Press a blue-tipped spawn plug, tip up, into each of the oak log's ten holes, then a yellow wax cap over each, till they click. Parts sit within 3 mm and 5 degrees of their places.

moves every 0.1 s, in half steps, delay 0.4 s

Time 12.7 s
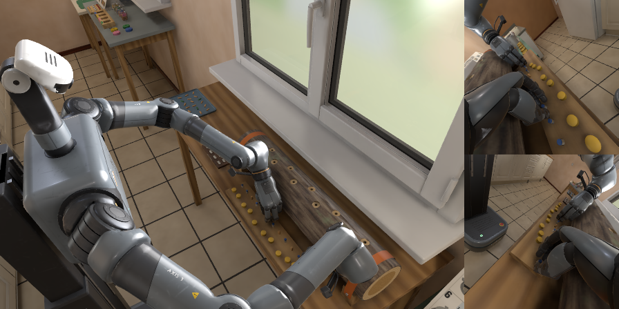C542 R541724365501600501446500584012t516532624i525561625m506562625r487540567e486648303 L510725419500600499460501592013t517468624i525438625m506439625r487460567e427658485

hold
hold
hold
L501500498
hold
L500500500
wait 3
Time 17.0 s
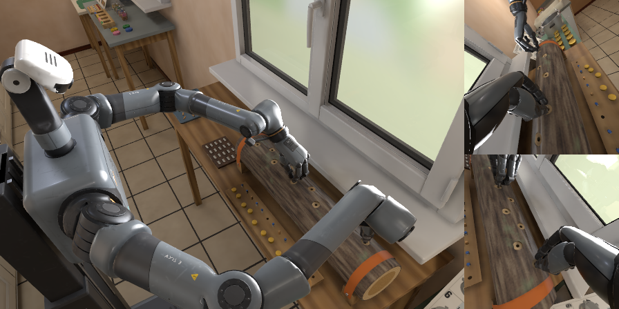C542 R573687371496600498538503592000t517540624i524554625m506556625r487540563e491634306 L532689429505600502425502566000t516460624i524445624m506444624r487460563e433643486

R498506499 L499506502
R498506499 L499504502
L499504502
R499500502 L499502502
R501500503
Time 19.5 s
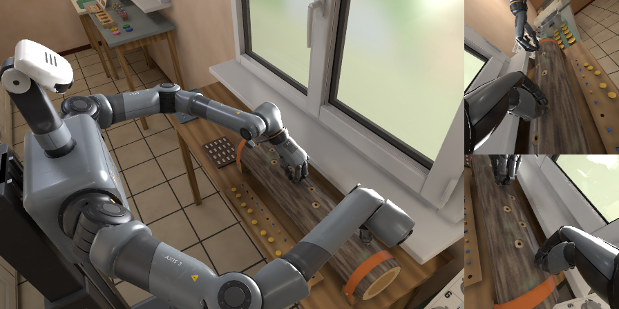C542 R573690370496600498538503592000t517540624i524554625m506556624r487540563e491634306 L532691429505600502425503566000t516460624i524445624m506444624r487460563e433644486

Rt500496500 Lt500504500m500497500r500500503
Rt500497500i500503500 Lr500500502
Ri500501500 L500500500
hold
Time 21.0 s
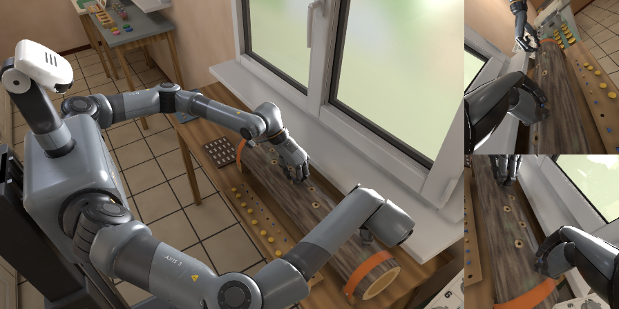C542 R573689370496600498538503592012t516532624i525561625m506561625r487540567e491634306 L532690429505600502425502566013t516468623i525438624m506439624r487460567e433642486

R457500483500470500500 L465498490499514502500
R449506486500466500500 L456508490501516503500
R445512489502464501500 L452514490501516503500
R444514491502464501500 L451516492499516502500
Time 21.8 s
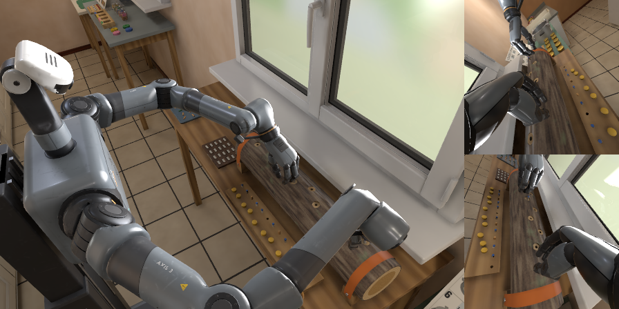C542 R559686367499600499508502600013t516532624i525561625m506562625r487540567e486631298 L521688426504600501435501576013t516468623i525438624m506439624r487460567e428643492

R457538506500464500500 L471544506499516502500
R463544508500464500500 L476548508498516504500e489512504
R470550512502464501500 L481550511498516504500
R478550514503466499500 L486550511499516502500
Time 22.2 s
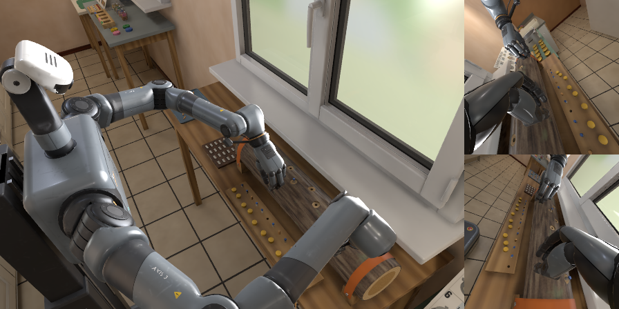C542 R548691365500600499481501598013t516532624i525561625m506562625r487540567e484633295 L511693425503600500445501584013t516468623i525438624m506439624r487460567e423646495

R482552514501474498500 L489552508499512502500
R485554513500482500500e508522520 L492548507502508501500
R488552510e507518517 L495546506502504501500
R495546506 L496542503
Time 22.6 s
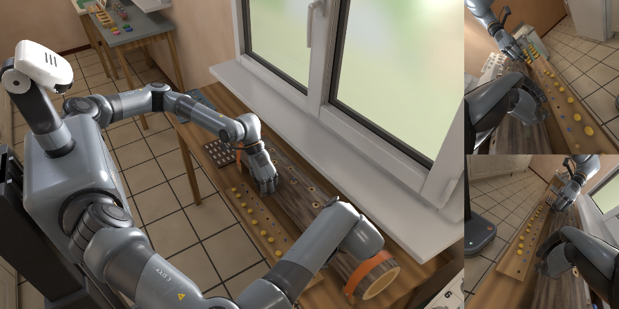C542 R540701368500600500455500589013t516532624i525561625m506562625r487540567e485638298 L506704427501600499456501590013t516468623i525438624m506439624r487460567e421649495

R498540504 L499534502
R499534502 L500528500
R500526500 L500522500
R500520500 L500516500
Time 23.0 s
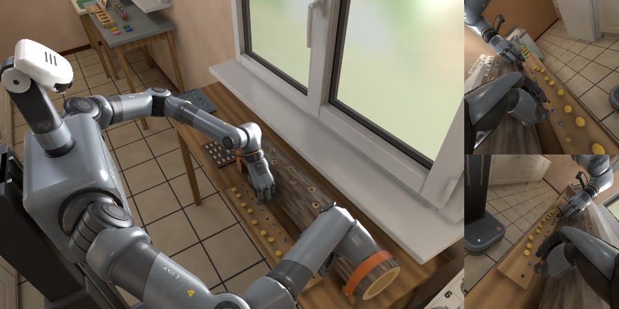C542 R538711370500600500446500584013t516532624i525561625m506562625r487540567e486642301 L505713428500600499460501592013t516468623i525438624m506439624r487460567e421652494

L500508500
R500502500
hold
hold
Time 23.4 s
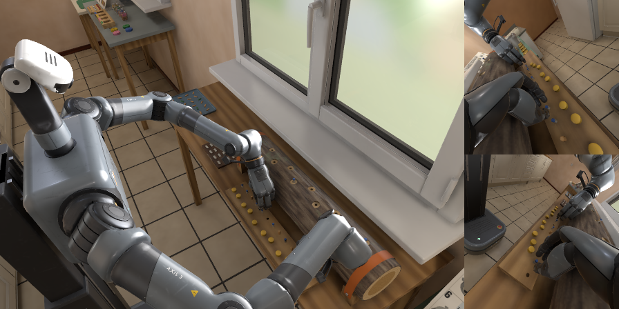C542 R538719370500600500446500584013t516532624i525561625m506562625r487540567e486646303 L505720428500600499460501592013t516468623i525438624m506439624r487460567e421656492

R494506508501498498500 L502508496
R491514514 L506516492
R492518512 L504518493
R497516505 L502514496
R500510500 L500510500
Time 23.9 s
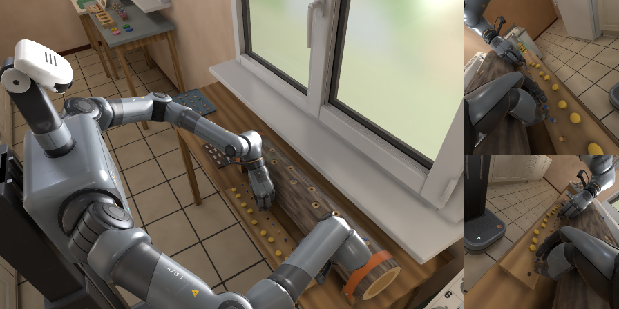C542 R538720370501600500446500584013t516532624i525561625m506562625r487540567e486646303 L505721428500600499460501592013t516468623i525438624m506439624r487460567e421656492

R500506500 L500506500
hold
hold
hold
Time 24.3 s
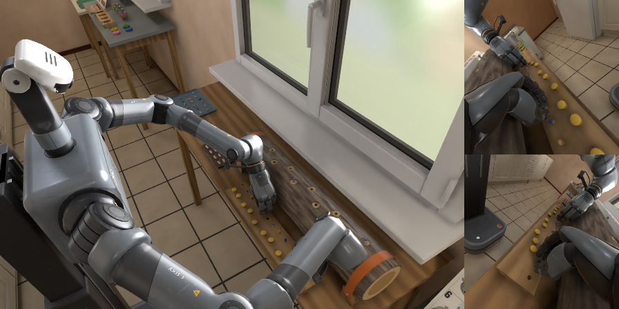C542 R537724372501600501445500584013t516532624i525561625m506562625r487540567e486648304 L506724427500600499460501592013t516468623i525438624m506439624r487460567e422658490

Rt501506500i499494500m500495500 Lt500495500i500504500m500504500
hold
Rt500506500i499494500m500495500 Li500505500m500504500
Rt500506500i499494500m500495500 Lt500496500i500505500m500504500
Rt500505500m500495500 Lt500496500i500505500m500504500
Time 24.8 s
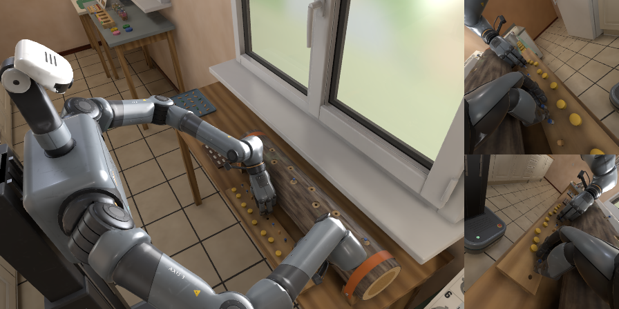C542 R537724372501600501445500584011t516533624i525561625m506561625r487540567e486648304 L506725427500600499460501592012t517467623i525439625m506439624r487460567e422658490

Rt500502499i500498499m500499499 Lt500496500i500505500m500504500
Rt500504498i500498498r500500499 Lt500499500i500501500m500500499
Rm500500499r500500498 Lt501498499i500501499m500500499r500500499
R500496500r500500497 L500498500r500500498
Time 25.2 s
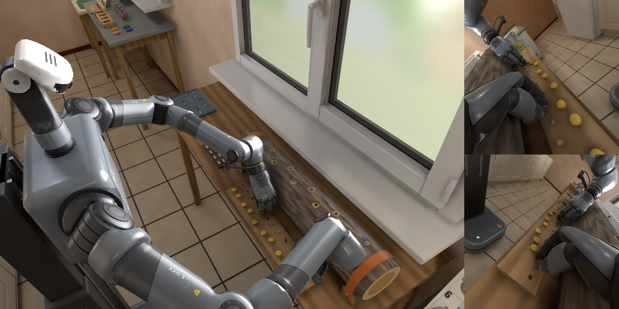C542 R537724372501600501445500584000t517539624i524554626m506555625r487540567e486648304 L506725427500600499460501592001t516462624i524445625m506445624r487460567e422658490

R498490499t501503499i500499500m500498499 L498490499t501496499i500503499m500502500r500500497
R498480499 L498478499
R498472499 L497468501
R501462498r500501499 L499458502
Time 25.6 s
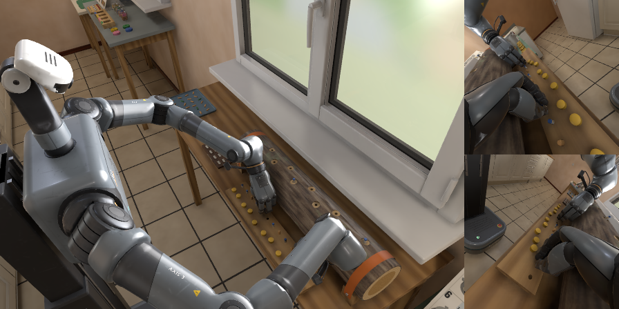C542 R537724372501600501445500584000t517540623i524553624m506556625r487540565e486648304 L506725427500600499460501592000t517462624i524445625m506445624r487460566e422658490

R501454498 L500446500
R504444497500506500500 L503438504500496500500e501468516
R505438498500518500500e494462477 L505432504500492500500
R508434497502528501500 L507430508499486502500
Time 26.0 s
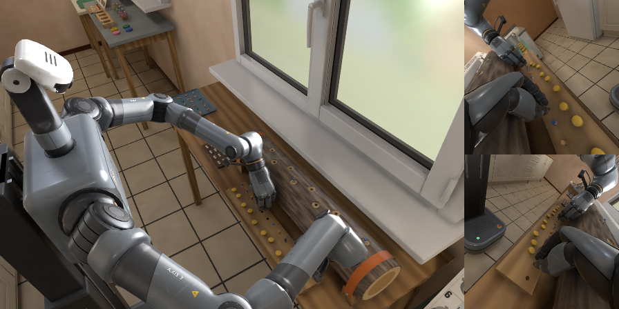C542 R536718372501600501445500584000t517540623i524554625m506556624r487540564e486646302 L506718427500600499460501592000t517461624i524446625m506446624r487460564e421655492

R508434497503534499500 L510430512499482502500
R514438498503536499500 L519434516499480502500
R521438502503538499500 L530440521499480502500
R531444509503538499500 L541450529499478502500
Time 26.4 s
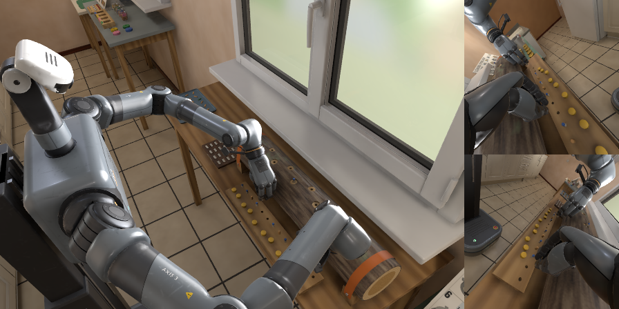C542 R537707372502600501453500588000t517540623i524554625m506556624r487541563e485641299 L506706428500600500457501590000t517461624i524446625m506446624r487460564e421650495

R542452514503538499500 L549462533498478504500
R549462517503538499500t499502499 L554470535499480502500
R555470520503538499500 L558476537501480503500
R554478522503538499500 L557482534501480503500
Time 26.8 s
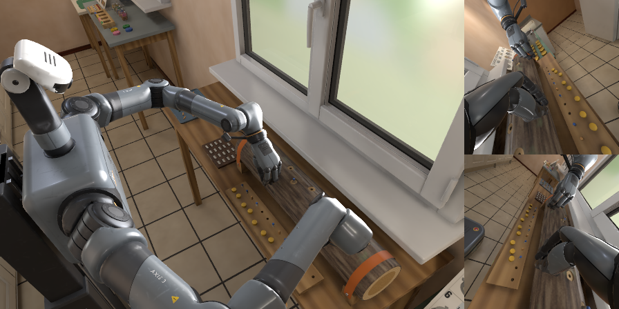C542 R542692372503600502482498598000t517540623i524554625m506556624r487541563e482632293 L512691433499600499442500581000t517461624i524446625m506446624r487460564e422643496

R549486522501538498500e513494515 L553488533500478500500
R540498518502538496500 L545498526500478500500
R527512513502536496500 L533510518502480501500e516496486
R512518508501526498500 L521516512502486501500e509496491
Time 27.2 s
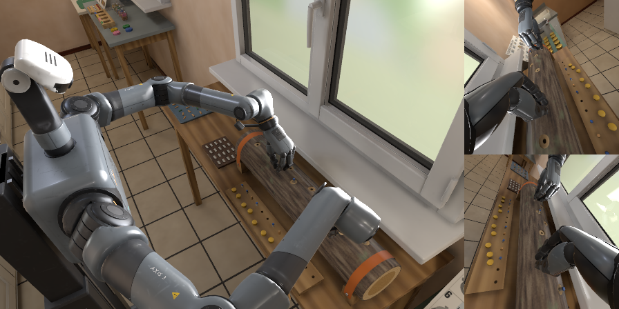C542 R553685376503600503510496599000t516539623i524553625m506556624r487541563e484631295 L524686440496600498430499572000t517461624i524446625m506446624r487460564e428640493

R503518504501512498500 L509518504
R500514500 L502514501
hold
hold
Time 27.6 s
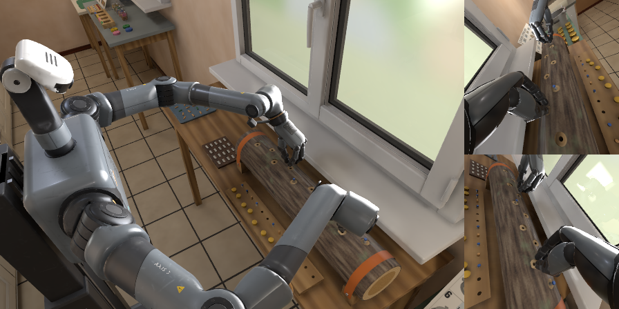C542 R560686379505600503534495594000t516539623i524553625m506556624r487541563e485630297 L532688445495600498421498561000t517461624i524446625m506446624r487460564e431639489

hold
R499500502 L498500499
R498502504
R499504502 L500502500
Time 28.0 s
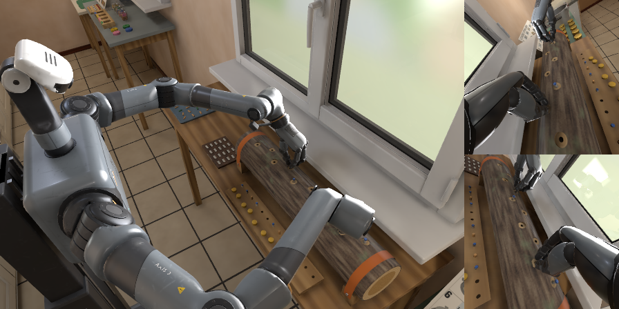C542 R560688379505600504535495593000t516539623i524553625m506556624r487541563e485631297 L532689445496600498421498561000t517461624i524446625m506446624r487460564e431640489

R499504502 L499504502
R499504502 L497504501
R499502502 L499502502
R500500500
R503500499 L503500499
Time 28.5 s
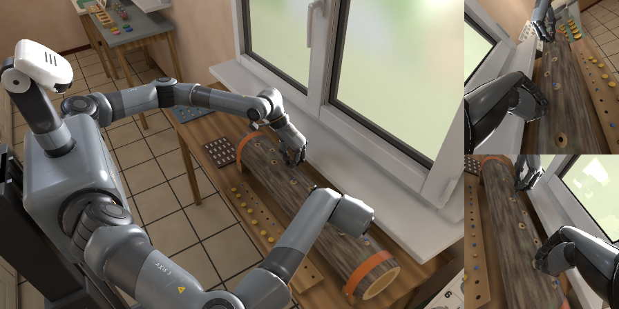C542 R560689380505600503535495593000t516539623i524553625m506556624r487541563e485631297 L532690445496600498421498561000t517461624i524446625m506446624r487460564e431640489

R504500497 L502500496
R500500496
R496502498 L496500498
L496500500
